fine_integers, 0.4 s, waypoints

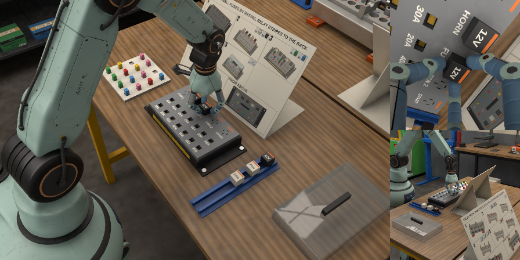R 452 -9 70, 3 0 -100, 98 -21 3, 32, tips 0 -22 145, 22 12 146, -21 12 147. Base. Camera -138 -516 861, 48 45 -76, 68 -73 0
45197,-935,7019,24313,19647,408,3180,0,-2208,14543,2209,1249,14607,-2126,1165,14674,0,0,0

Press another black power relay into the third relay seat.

45213,-914,6944,24311,19646,385,4597,0,-2772,14594,3082,1799,14664,-2570,1473,14679,0,2,1
